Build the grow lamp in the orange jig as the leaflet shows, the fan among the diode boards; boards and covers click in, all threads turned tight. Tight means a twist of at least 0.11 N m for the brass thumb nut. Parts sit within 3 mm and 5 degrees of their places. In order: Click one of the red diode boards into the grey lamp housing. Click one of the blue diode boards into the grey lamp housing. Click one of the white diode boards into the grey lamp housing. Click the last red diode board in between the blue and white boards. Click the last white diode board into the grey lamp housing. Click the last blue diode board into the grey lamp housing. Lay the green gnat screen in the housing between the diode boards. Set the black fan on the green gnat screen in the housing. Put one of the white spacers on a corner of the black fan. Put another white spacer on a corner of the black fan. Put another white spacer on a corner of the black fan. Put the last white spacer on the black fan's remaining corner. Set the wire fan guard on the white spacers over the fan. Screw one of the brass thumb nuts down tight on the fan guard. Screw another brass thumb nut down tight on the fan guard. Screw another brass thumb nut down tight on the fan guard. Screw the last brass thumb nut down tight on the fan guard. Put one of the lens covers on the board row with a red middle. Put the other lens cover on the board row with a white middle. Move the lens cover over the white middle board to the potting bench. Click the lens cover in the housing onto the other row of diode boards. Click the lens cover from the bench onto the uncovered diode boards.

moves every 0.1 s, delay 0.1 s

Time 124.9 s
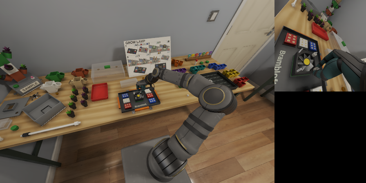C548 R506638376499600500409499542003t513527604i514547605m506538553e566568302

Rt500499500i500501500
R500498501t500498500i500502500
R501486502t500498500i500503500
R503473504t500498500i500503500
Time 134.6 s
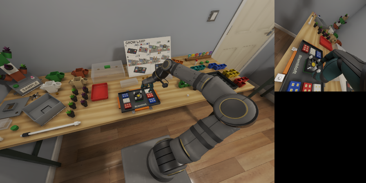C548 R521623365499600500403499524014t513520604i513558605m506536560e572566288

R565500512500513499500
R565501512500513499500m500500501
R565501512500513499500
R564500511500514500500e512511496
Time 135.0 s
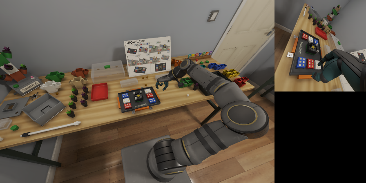C548 R545623369500600500408500539015t513520604i513558605m505537562e576569284

R564500511499514500500
R565500511499513500500
R565500512500513499500
R564500512500513499500
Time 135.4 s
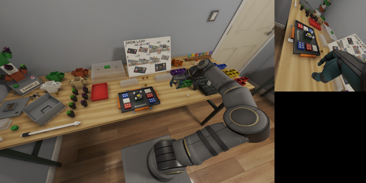C548 R569623373499600499416499554015t513520604i513558605m505537562e580573285

R563501512500513499500
R561504511500513499500
R551509510500511499500
R537512507500508499500
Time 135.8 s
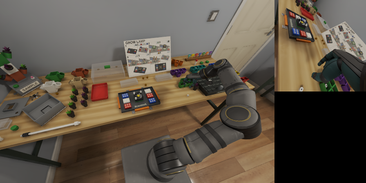C548 R591624377499600500426500567015t513520604i513558605m505537562e583579290

R520510504
R509505502
hold
hold
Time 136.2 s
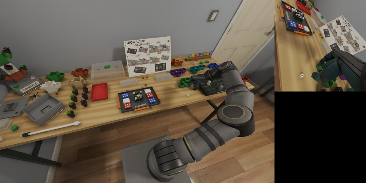C548 R597627378500600499428500570015t513520604i513558605m505537562e584582292

hold
R499510499
R500521497
R500534496
R501539496e510514492
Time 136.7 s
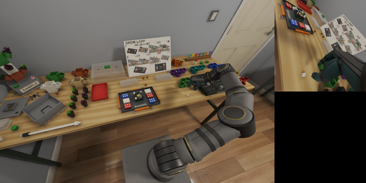C548 R597633377500600499428500570015t513520604i513558605m505537562e585583291

R500538498501500500500
R500532499
R500523499
R500516500
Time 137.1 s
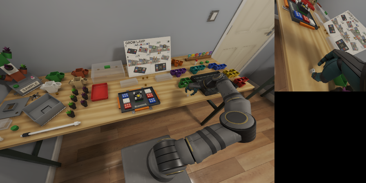C548 R597645377500600500428500570015t513520604i513558605m505537562e588588289

R500508500
hold
R499501500
R499500501
hold
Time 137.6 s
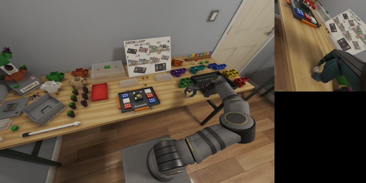C548 R597648376500600500428500570015t513520604i513558605m505537562e588589289

Rt500502500i500499500
R500500500t500504500i500497500
R500501500
Rt500504500i500497500
R500501500499500500500t500503500i500497500
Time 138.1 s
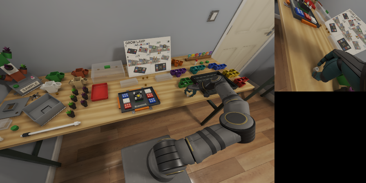C548 R597648376500600500428500570011t513523604i513556605m505537562e588589289

Rt500503500i500497500
Rt500503500i500497500
Rt500503500i500496500
Rt499503500
